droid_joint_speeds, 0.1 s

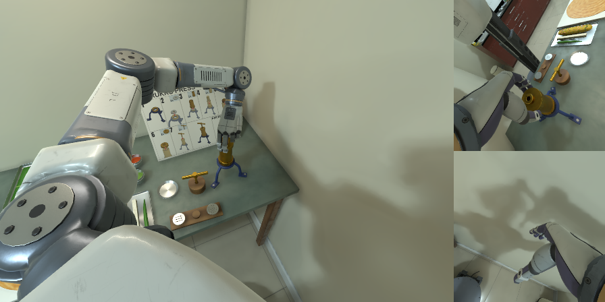R joints 10 138 50 138 -54 85 -84, 291 -201 515, 0 0 -100, 87 -50 0, 96, tips 15 -12 123, 21 106 124, 4 106 125, -13 107 122, -28 104 102. L joints 93 50 -112 71 124 -100 -138, 498 362 192, 1 -1 -100, 91 41 0, 52, tips 18 -13 125, 23 -80 125, 5 -79 125, -10 -43 56, -22 -42 51. Torso joints 774. Base. Head 39 47. Camera 113 48 685, 53 42 -74, 62 -78 0

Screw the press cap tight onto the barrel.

[-0.01, -0.04, -0.03, -0.02, -0.03, 0.02, -0.04, 0.00, 0.000, 0.000, 0.000, 0.000, 0.000, 0.000, 0.000, 0.000, 0.000, 0.000, 0.000, 0.000, 0.000, 0.000, 0.000, 0.08, -0.20, -0.11, 0.11, -0.41, -0.23, -0.77, 0.63, -0.014, 0.002, -0.004, -0.005, 0.013, -0.007, 0.010, 0.001, -0.006, 0.000, 0.000, 0.000, 0.000, 0.000, 0.000, -0.009, 0.000, 0.000, 0.00, 0.00, 0.00]
